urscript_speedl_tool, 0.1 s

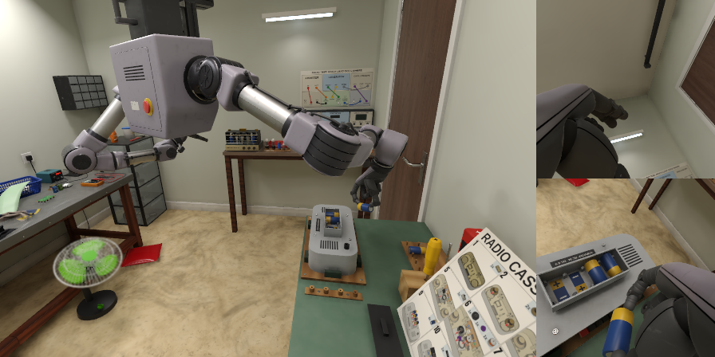R 306 410 791, 0 96 -29, -27 28 92, 28, tips 16 18 109, 24 76 109, 5 45 63, -12 43 56, -28 40 51. L -304 209 1267, 75 16 63, -8 98 -16, 96, tips 15 12 123, 26 -105 124, 5 -106 125, -16 -106 122, -40 -102 103. Base. Camera 590, -1 35 94, 100 4 0

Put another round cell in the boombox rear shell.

speedl(in_tool([0.064, 0.028, 0.007, -0.09, -0.12, -0.70]), a=5) # right
rq_move(222) # right
set_thumb([0.000, 0.000, 0.000]) # right
set_index([0.000, 0.000, 0.000]) # right
set_middle([0.000, 0.000, 0.000]) # right
set_ring([0.000, 0.000, 0.000]) # right
set_little([0.000, 0.000, 0.000]) # right
speedl(in_tool([0.000, 0.000, 0.000, 0.00, 0.00, 0.00]), a=5) # left
rq_move(0) # left
set_thumb([0.000, 0.000, 0.000]) # left
set_index([0.000, 0.000, 0.000]) # left
set_middle([0.000, 0.000, 0.000]) # left
set_ring([0.000, 0.000, 0.000]) # left
set_little([0.000, 0.000, 0.000]) # left
set_base([0.000, 0.000, 0.00])
